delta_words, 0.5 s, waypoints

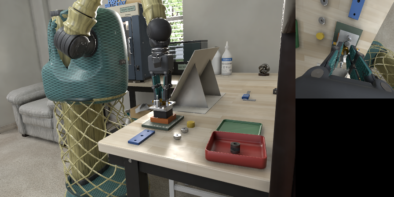R 45 181 816, 0 100 0, -86 0 51, 21. Camera 1054, -1 23 97, 100 6 0

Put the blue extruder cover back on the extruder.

R up 4 open 11
